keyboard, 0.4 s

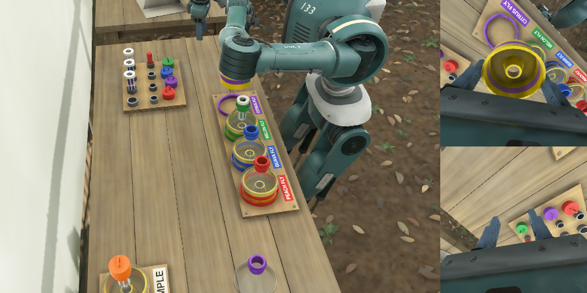R -66 873 1445, -1 100 0, -18 0 -98, 53. L 53 839 1168, 0 100 0, 57 0 -82, 99. Base. Camera 1053, 0 71 70, 100 0 0

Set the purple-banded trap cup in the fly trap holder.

L> f74 w50 q1 x3
